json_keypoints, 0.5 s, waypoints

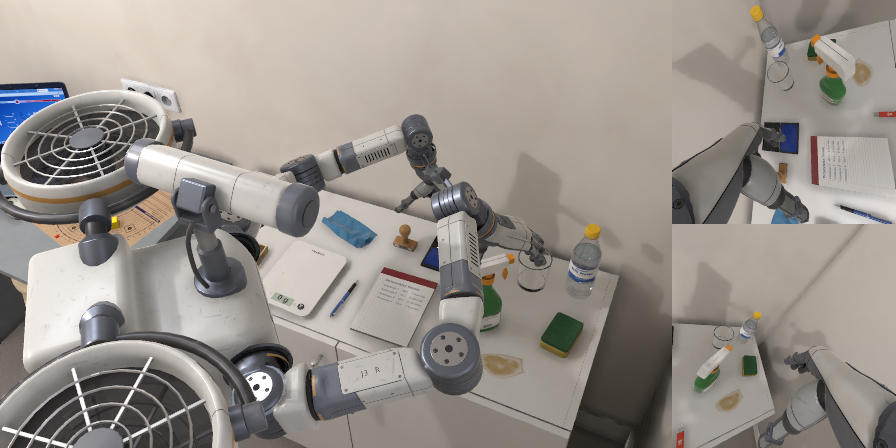R 532 8 382, 0 0 -100, 100 0 0, 96, tips 15 -12 123, 21 106 124, 4 106 125, -13 107 122, -28 104 102. L 501 329 231, -46 5 -89, -88 13 46, 95, tips 15 8 124, 24 -102 126, 6 -102 125, -9 -40 66, -21 -39 59. Camera 95 -703 1303, 14 70 -70, 95 -29 -10
{"right": {"points": [531.8, 8.5, 502.4, 473.9, 8.4, 382.4, 589.9, 8.5, 382.4], "thumb": [14.9, -12.0, 123.1], "index": [21.1, 105.6, 124.2], "middle": [3.9, 106.3, 125.3], "ring": [-12.6, 106.7, 121.6], "little": [-28.2, 104.3, 102.2]}, "left": {"points": [556.0, 322.3, 337.2, 450.1, 335.8, 257.8, 551.2, 321.3, 204.2], "thumb": [14.8, 8.4, 124.2], "index": [23.8, -102.0, 125.5], "middle": [6.5, -101.9, 125.0], "ring": [-9.4, -39.7, 65.8], "little": [-21.4, -38.9, 59.2]}}

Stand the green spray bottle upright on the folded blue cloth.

{"right": {"points": [531.7, 8.4, 502.0, 473.8, 8.4, 382.0, 589.8, 8.5, 382.1]}, "left": {"points": [550.5, 225.9, 364.0, 494.0, 291.9, 263.3, 560.3, 203.3, 233.3], "thumb": [14.7, 8.3, 124.3], "index": [23.8, -102.0, 125.6], "middle": [6.5, -101.5, 125.7], "ring": [-9.4, -39.7, 65.9], "little": [-21.3, -38.9, 59.2]}}
